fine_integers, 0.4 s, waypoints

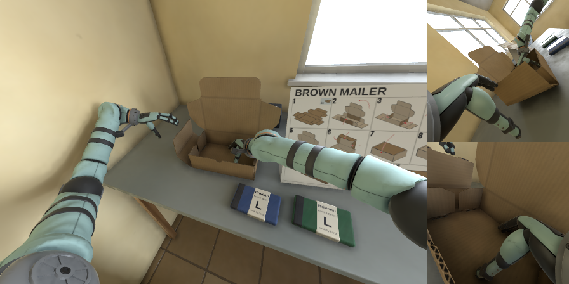R 589 224 16, -17 44 -88, 88 46 7, 81, tips 13 -9 102, 18 88 105, 3 90 105. L 545 485 119, 29 -40 -87, -51 70 -50, 81, tips 13 11 103, 18 -89 104, 3 -90 106. Base. Head 29 28. Camera 206 44 461, 63 42 -65, 46 -88 -12
58890,22373,1555,-13886,-23436,-4287,8060,1334,-899,10224,1755,8795,10463,343,8999,10520,54481,48512,11861,-8936,27472,-7328,8060,1297,1053,10326,1756,-8886,10407,317,-8974,10556,0,0,0,4992,4804

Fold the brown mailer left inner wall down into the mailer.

58779,22336,-44,-13959,-23258,-3822,7033,812,-507,10245,1757,8875,10403,-268,8007,10730,54977,47627,8831,-8888,27259,-7905,8060,1297,954,10425,1756,-8786,10507,317,-8876,10556,-1,6,2,4988,4804
